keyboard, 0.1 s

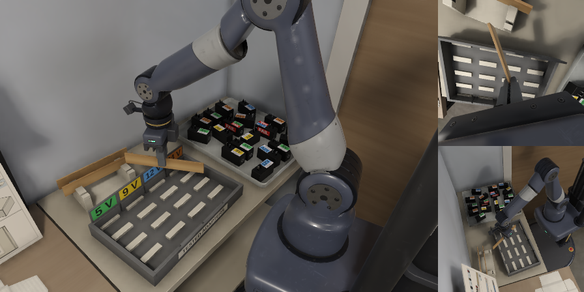R -132 567 657, 0 100 0, 16 0 99, 3. Base. Camera 705, 2 62 79, 100 -3 0

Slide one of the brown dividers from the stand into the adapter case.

> d18 f2 e6 x2
